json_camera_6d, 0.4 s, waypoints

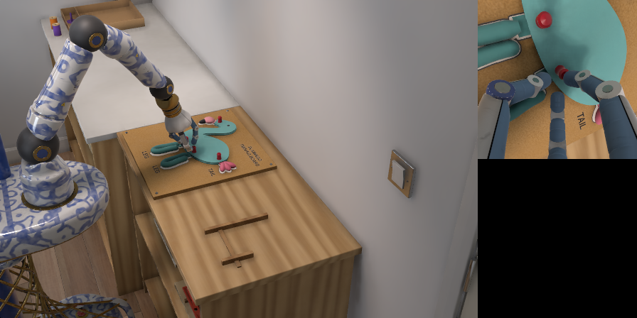R -166 -50 2017, 28 67 69, 90 7 -43, 19, tips 0 -17 147, 16 8 149, -15 9 147. Base. Camera 1151, -2 -83 -56
{"arm": {"position": [-0.166, -0.050, 2.017], "rotation": [0.332, -0.741, 0.584, 0.902, 0.069, -0.425], "gripper": 0.019, "thumb": [0.000, -0.017, 0.147], "index": [0.016, 0.008, 0.149], "middle": [-0.015, 0.009, 0.147]}, "base": [0.000, 0.000, 0.000]}

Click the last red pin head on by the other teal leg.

{"arm": {"position": [-0.178, -0.111, 1.967], "rotation": [0.292, -0.815, 0.500, 0.878, 0.022, -0.478], "gripper": 0.032, "thumb": [0.000, -0.026, 0.147], "index": [0.023, 0.013, 0.147], "middle": [-0.023, 0.013, 0.147]}, "base": [0.000, 0.000, 0.000]}
